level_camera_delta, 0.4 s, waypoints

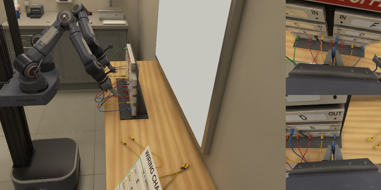R -132 786 1322, 57 81 12, 21 0 -98, 10. L -166 728 1523, 56 82 12, 21 1 -98, 11. Base. Camera 950, 2 51 86, 100 -4 0

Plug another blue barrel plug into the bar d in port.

R543528497500508501490 L549527496500509500490 B500500500
